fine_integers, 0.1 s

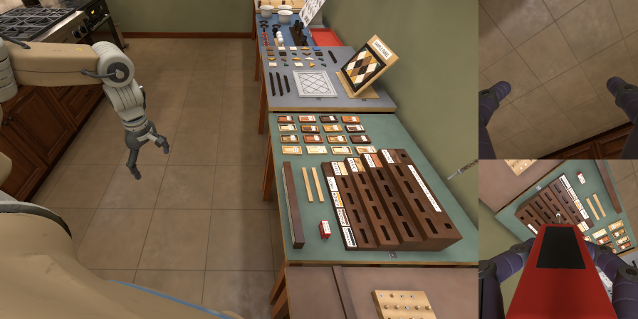R 448 -147 654, 25 0 -97, 10 99 3, 34, tips 0 -25 145, 0 26 146. L 344 509 300, 0 1 -100, -100 -2 0, 101, tips 0 59 146, 0 -59 147. Base. Camera 83 44 828, 57 35 -74, 52 -86 0
44844,-14744,65358,1493,28853,240,3446,0,-2534,14516,0,2572,14595,34426,50931,30008,-22358,21996,73,10137,0,5934,14608,0,-5862,14672,0,0,0

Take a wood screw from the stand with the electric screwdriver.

44811,-14730,65451,1497,28861,244,2004,0,1327,12439,0,-2825,10998,34412,50950,30001,-22360,22001,68,10149,0,5920,14606,0,-5924,14710,1,0,-1
